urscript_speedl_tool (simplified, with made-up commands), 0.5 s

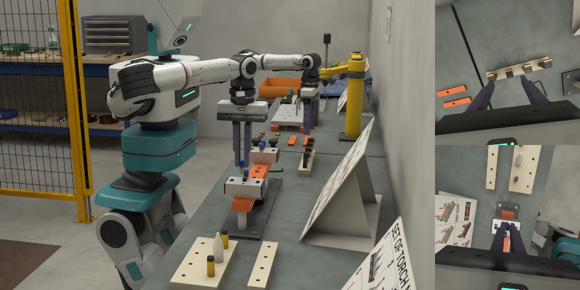R 61 444 1353, 0 100 -1, -97 0 25, 14. L 346 512 1957, 0 100 0, -35 0 -94, 75. Base. Camera 649, 0 28 96, 100 1 0

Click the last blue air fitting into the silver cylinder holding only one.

right: speedl(in_tool([-0.016, -0.004, 0.030, 0.00, 0.00, 0.00]), a=5)
right: rq_move(255)
left: speedl(in_tool([0.000, 0.000, 0.000, 0.00, 0.00, 0.00]), a=5)
left: rq_move(106)
set_base([0.000, 0.000, 0.000])
